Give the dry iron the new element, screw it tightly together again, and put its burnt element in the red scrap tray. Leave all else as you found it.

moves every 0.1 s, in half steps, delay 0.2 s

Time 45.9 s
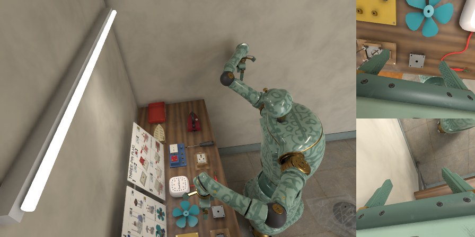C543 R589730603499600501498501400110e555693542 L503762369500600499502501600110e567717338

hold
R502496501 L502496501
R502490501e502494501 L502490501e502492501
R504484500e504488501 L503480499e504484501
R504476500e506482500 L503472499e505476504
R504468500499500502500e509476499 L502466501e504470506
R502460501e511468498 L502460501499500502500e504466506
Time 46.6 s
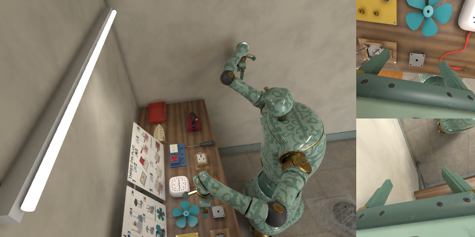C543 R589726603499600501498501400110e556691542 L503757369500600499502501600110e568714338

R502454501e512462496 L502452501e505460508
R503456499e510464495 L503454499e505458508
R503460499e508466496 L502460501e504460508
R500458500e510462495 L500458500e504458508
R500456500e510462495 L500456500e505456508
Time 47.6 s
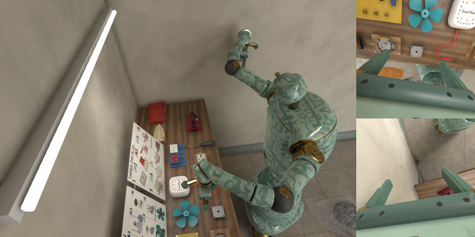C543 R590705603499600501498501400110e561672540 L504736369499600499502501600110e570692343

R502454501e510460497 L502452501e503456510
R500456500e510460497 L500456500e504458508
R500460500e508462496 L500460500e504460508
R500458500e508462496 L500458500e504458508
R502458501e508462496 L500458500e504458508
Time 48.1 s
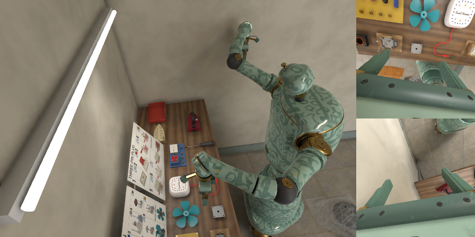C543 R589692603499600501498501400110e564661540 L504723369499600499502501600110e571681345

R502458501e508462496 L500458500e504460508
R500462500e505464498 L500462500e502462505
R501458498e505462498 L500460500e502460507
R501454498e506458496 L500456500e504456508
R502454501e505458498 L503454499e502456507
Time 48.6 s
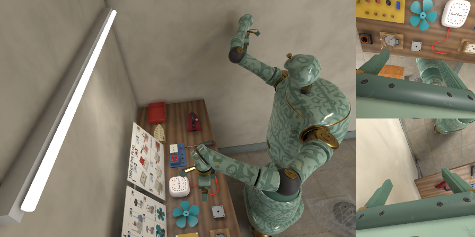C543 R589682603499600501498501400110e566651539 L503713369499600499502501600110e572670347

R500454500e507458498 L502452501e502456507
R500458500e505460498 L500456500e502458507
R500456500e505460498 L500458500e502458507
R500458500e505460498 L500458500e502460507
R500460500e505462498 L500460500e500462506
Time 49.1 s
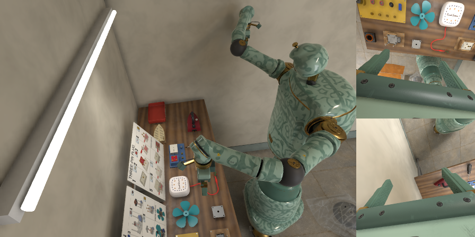C543 R589670603499600501498501400110e567639539 L503701369499600499502501600110e572658349

R500460500e504464500 L500460500e500462504
R500458500e503464499 L500460500e500462504
R502458501e503460499 L502458501e500460504
R502458501e503460499 L502458501e500458506
R500458500e503462499 L500458500e500460506
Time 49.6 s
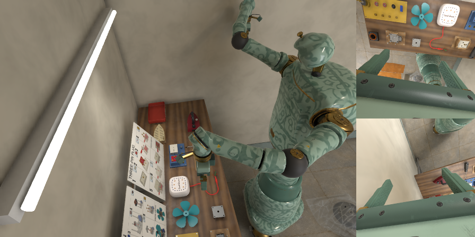C543 R589659603499600501498501400110e569629538 L503690369500600499502501600110e572648351

R500466500e501468498 L500466500e499468504
R500472500e498472499 L500472500e499472502
R500480500501500498500e498482499 L501482498501500498500e499480502
Re498490499 L500490500
R500496500500500500500 L502496501500500500500
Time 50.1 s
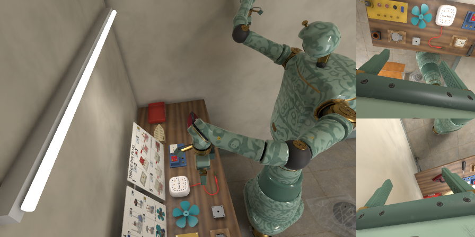C543 R589651603499600501498501400110e569621538 L503682369500600499502501600110e572639352

hold
hold
hold
R503498499
B501499502
B503496509
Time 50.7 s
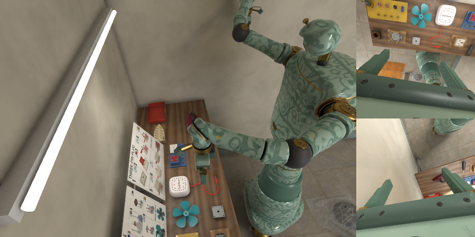C543 R589651603499600501498501400110e569621538 L503682369500600499502501600110e572639352

B505492519
B509487530
B512482540
B516478550
B518475559
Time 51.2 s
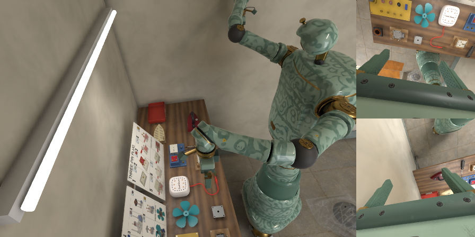C543 R570650603499600501509501400110e558620537 L509682361500600499491501600110e578639351

B521472566
B523469572
B524468575
B525467579
B526466580
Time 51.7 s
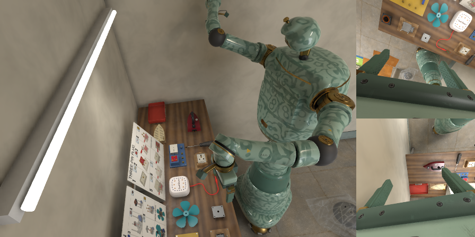C543 R528651596499600501531501405110e529620529 L524682347500600499469501595110e594639354

L501500498 B526466581
B525467579
B525468576
B523470571
B521472566
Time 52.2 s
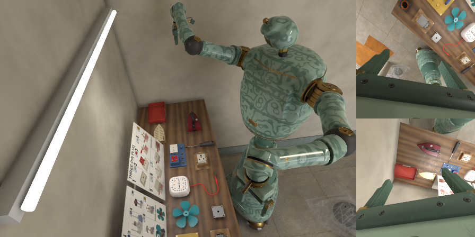C543 R478651574499600500558501418110e499620510 L546682334500600499443501582110e612639361

B518475558
B515479549
B512483540
B509487530
B506491520
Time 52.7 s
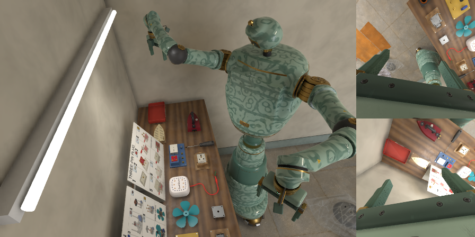C543 R448651550499600500573501432110e482620492 L564682330500600499427501568110e623639369

hold
hold
hold
hold
hold
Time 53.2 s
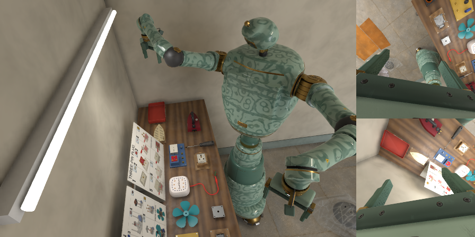C543 R443651545499600500575501434110e480620488 L567682329500600499425501566110e625639371

hold
hold
R502502505503500499500
R506506513507500498500
R507510522512500496500
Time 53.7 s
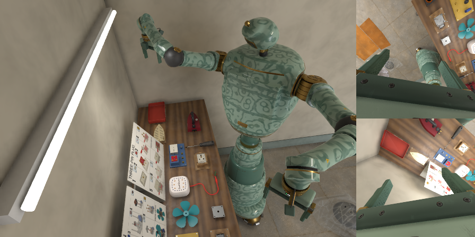C543 R443651546499600501575501434110e479621488 L567682329500600499425501566110e625639371

R508514531517500494500e491522497
R509518540522500491500e489530496
R514518548527500491500e487538495
R517516558532500488500e484548496
R520512567539500487500e481558499
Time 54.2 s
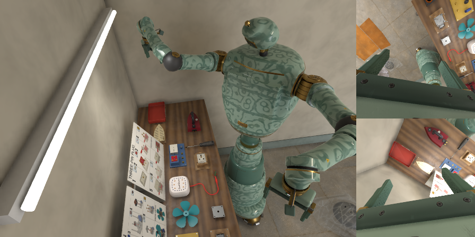C543 R446655554506598518576508435110e477628487 L567682329500600499425501566110e625639371

R521508576544498484500e481568499
R523500581549498484500e482572502
R526486586555498484500e483580505 Le500500500
R528470587562496482500e486590510
R524452584567494480500e491596514
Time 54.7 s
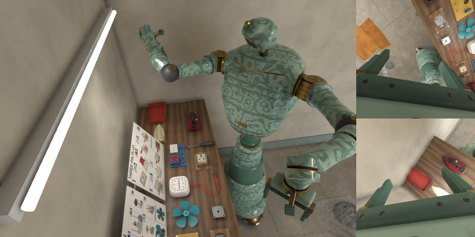C543 R452656574518581556578523442110e472646488 L567682329500600499425501566110e625639371

R520434580572494478500e491598524
R516416568577492477500e498604527
R508396552583488477500e504608536
R498378527588486475500e509608544
R488368498591484474500e514606554
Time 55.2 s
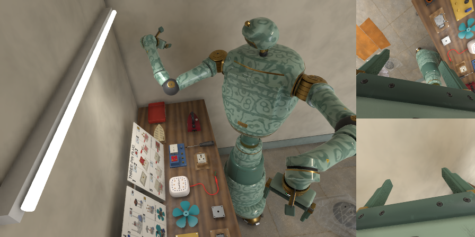C543 R456637593523524594588536469110e470671495 L567682329500600499425501566110e625639371

R475362465596482471500e521606563
R462366430598478470500e529600571
R448382398598476466500e534592575
R436406374596474461500e536580575
R429438358594476458500e536566575
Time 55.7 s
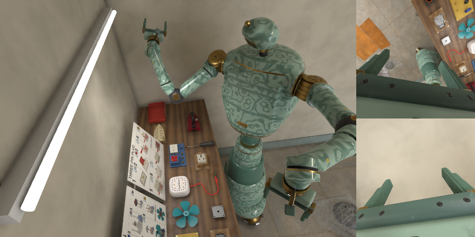C543 R446601578498434575598514516110e476697511 L567682329500600499425501566110e625639371

R425468344593480457500e538556576
R428500337591480457500
R437530332593480457500e537540578
R446562329594480458500e539534580
R461592330595480463500e539526580
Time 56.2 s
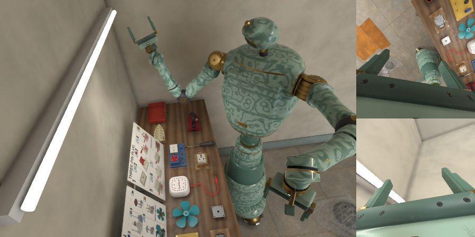C543 R429598540460409508590463524110e486711529 L567682329500600500425501566110e625639371

R476620340594480464500e539518578
R493642357593478468500e539512578
R510662376592476470500e537504578
R529674400591474472500e535500573
R544682422590474476500e534494570
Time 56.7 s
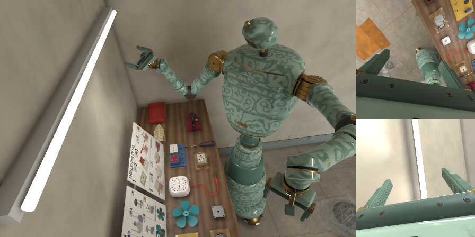C543 R424631500442451435570430491110e497716548 L567682329500600499425501566110e625639371

R555680448585472478500e530488569
R564678472582472479500e527484565
R568676495582472481500e526482561
R568672517578472480500e526478557
R568674536577476477500e526478552
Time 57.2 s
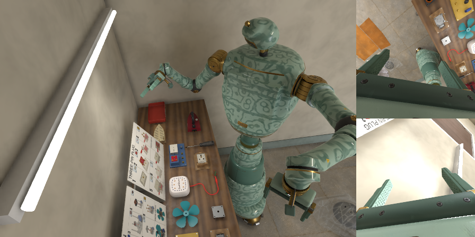C543 R439679488459524412564438453110e506715564 L567682329500600500425501566110e625639371

R565670554577480477500e525478548
R564662569574484478500e525478543
R561648582572486480500e525478541
R558632592569488481500e523480536
R555608593563490485500e520480533
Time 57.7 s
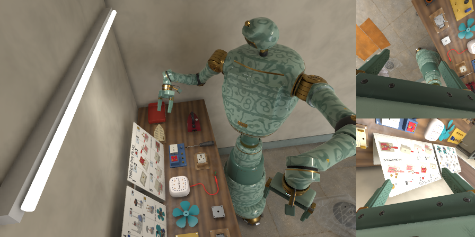C543 R456723502483581443564466432110e514710576 L567682329500600499425501566110e625639371

R550586589556490487500e517480530
R544566582547492488500e514482525
R537550573540492489500e512484519
R529536560533494493500e509486516
R521526546525494495500e504488512
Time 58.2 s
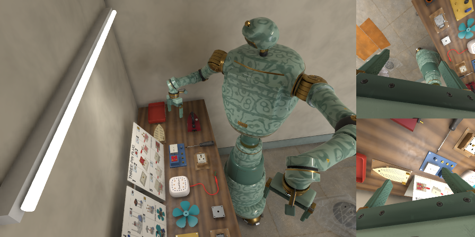C543 R469745524497599486568492427110e520706583 L567682329500600499425501566110e625639371

R516516532518496496500e503492510
R510508519
R504502508504500500500
hold
hold
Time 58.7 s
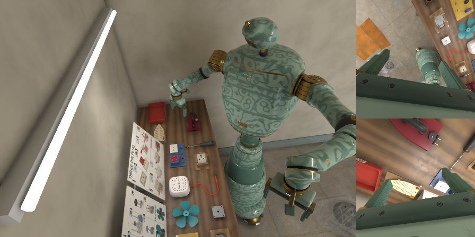C543 R473749532500600500570500429110e521704585 L567682329500600499425501566110e625639371

hold
R525514503500500500460
R552530504500500500460
R574542506500500500460
R582548509500500500460e605524488
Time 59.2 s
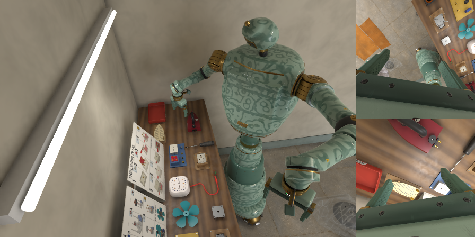C543 R480753532500600500570500429065e527706585 L567682329500600499425501566110e625639371

R574542508500500500468e597518485
R556532506e573508488
R531518503e539500493
Re513500499
hold
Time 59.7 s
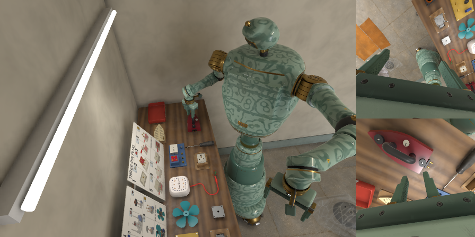C543 R494761534500600500570500429033e548709582 L567682329500600499425501566110e625639371

hold
R506516489500498500500
R512538479
R512556479
R509566486501500498500
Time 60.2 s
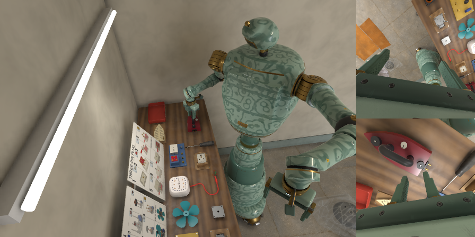C543 R495765531500600500571500429033e549711580 L567682329500600499425501566110e625639371

R504570495
R502566501e511512481
R501550503
R502534501
R500518500
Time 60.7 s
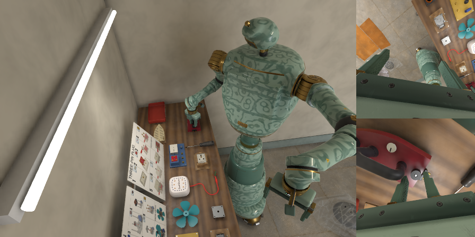C543 R497783529501600501571500429033e552715574 L567682329500600499425501566110e625639371

hold
hold
R500498500500500500467
hold
hold
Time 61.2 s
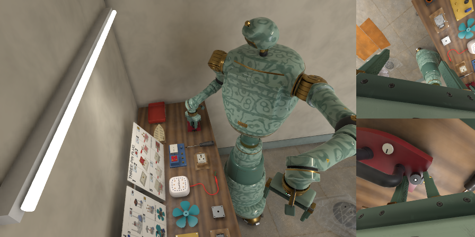C543 R497785529500600501571500429032e551715574 L567682329500600499425501566110e625639371

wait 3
R500504500
R500510500498492499500
R500510500498454499500
R498510499500412500500
R498510499501390498500
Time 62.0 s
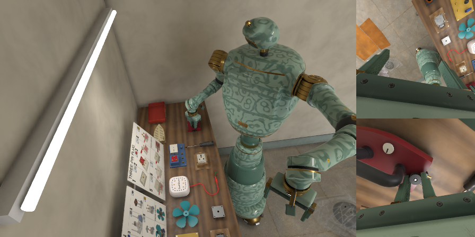C543 R497785529500600500579500439024e549714576 L568682329500600499425500566110e625639371

R498510499501392498500e436466540
R498510499501432498500
R498510499500474500500
hold
hold
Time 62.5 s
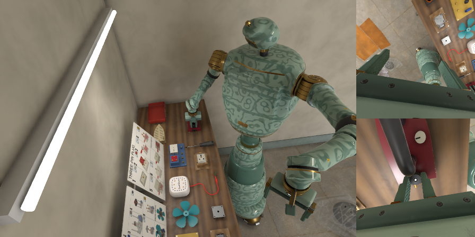C543 R497785529500600500600500505024e537707585 L567682329500600499425501566110e625639371

R498504499498484499500
R496498499498464499500
R496498499500438500500
R496498499501418498500e447472517
R498498499501408498500
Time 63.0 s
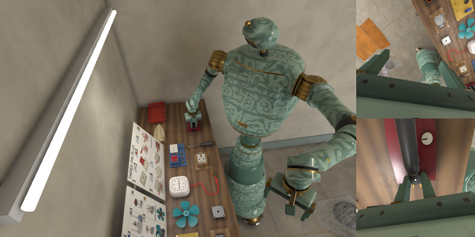C543 R497785529500600500595500530024e532704587 L567682329500600499425501566110e625639371

R498498499501412498500
R498498499501444498500
R498498499501486498510
R500498500500542500509e530518494
R502498501500588500500
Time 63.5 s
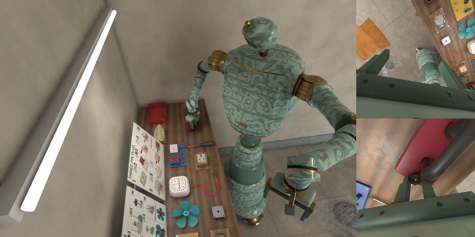C543 R497785529500600500565500576029e521698590 L567682329500600499425501566110e625639371

R504500501500610500500e572542478
R501500503502614501500
R501500503502612501500e573544465
R502500501501612503500
R502500501501612503500
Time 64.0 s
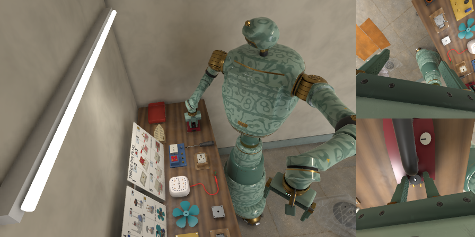C543 R496784529501600500598499483033e539708584 L567682329500600499425501566110e625639371

R502500501499604502500e562536448
R502500501500566500500
R502500501500518500479
R499500502500458500500
R497500501500410500500
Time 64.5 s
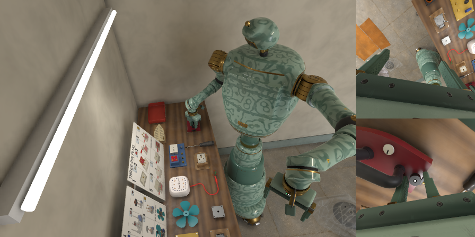C543 R497784529500600500572499430028e551715575 L567682329500600499425501566110e625639371

R498500499501390498500
R499500497501388498500e432462541
R499500497501386498500
R500500496501386498500
R500500496501388498500e426460522
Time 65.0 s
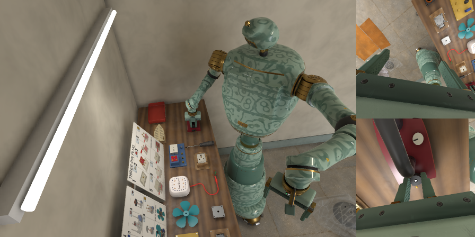C543 R496784530500600500598500517024e535705586 L567682329500600499425501566110e625639371

R501500496501394496500
R501500496501434496500
R501500498499484497510
R503500499498544499500e532520495
R502500501500590500500
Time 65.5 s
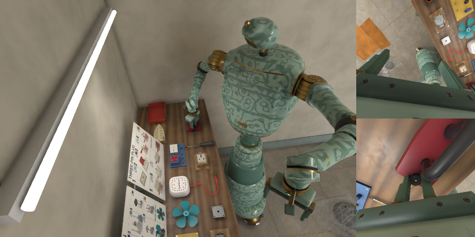C543 R496784530500600500564500577034e521697590 L567682329500600499425501566110e625639371

R502498501500610500500e574544478
R502500501502612501500
R502500501501612503500
R501500503501612503500e573540459
R501500503499612502500
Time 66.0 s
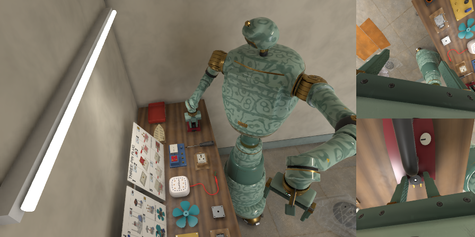C543 R497784529500600500600500493034e538708584 L567682329500600499425501566110e625639371

R502500501499604502500
R502500501502566501500
R500500500502516501478
R498500499500458500500e478488520
R498500499501412498500
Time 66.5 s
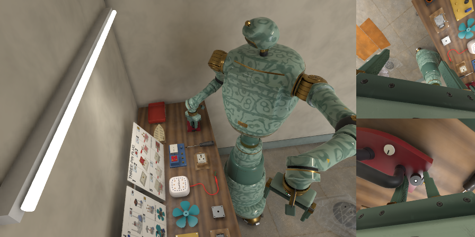C543 R497784529500600500572500431024e551714575 L567682329500600499425501566110e625639371

R498500499501390498500
R498500499499386497500e430460545
R499500497499386497500
R499500497501388498500
R499500497501388498500e426460522
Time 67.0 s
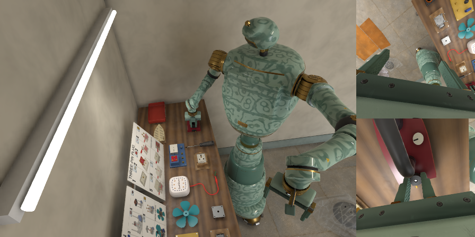C543 R496784530500600500596500528023e534705587 L567682329500600499425501566110e625639371

R501500498501394496500
R501500498501434498500
R501500498501484498510
R503500499500542500500e531520492
R503500499500590500500
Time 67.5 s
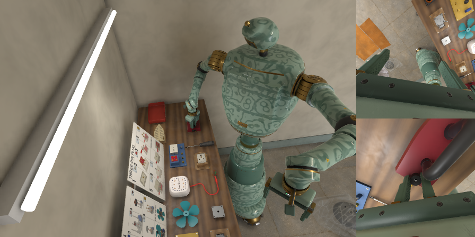C543 R496784530500600500564500577025e521697590 L567682329500600499425501566110e625639371

R502500501500612500500e574544478
R501500503499614502500
R501500503501612503500
R501500503502612501500e571542458
R502500501500612500500
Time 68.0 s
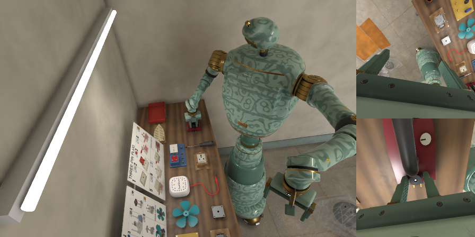C543 R497784529500600500600500493033e539707584 L567682329500600499425501566110e625639371

R502500501499606502500
R502500501501566503500
R500500500502516501479
R498500499500456500500
R497500501501410498500e451472541
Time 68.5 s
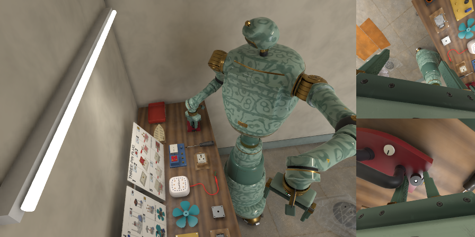C543 R497784529500600500572500430032e550714575 L567682329500600499425501566110e625639371

R498498499501390498500
R498498499501388498500
R499498497499386497500
R499498497499386497500e428460529
R499498497501388498500
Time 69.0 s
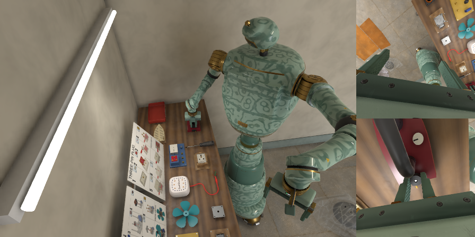C543 R496784530500600500599500517023e534705587 L567682329500600499425501566110e625639371

R501498498501396498500
R501498498501434498500
R501498498501482498510
R501498498500542500500e533520493
R503498499500590500500
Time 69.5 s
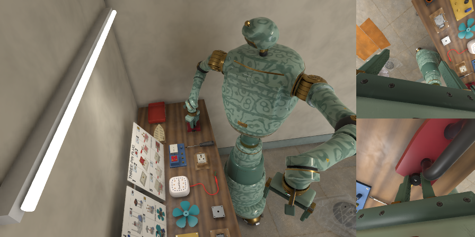C543 R496784530500600500564500577023e520697590 L567682329500600499425501566110e625639371

R503500503502612501500e575544481
R501500503501614503500
R499500502499612502500
R501500503499612502500e573542459
R504502501502614501500
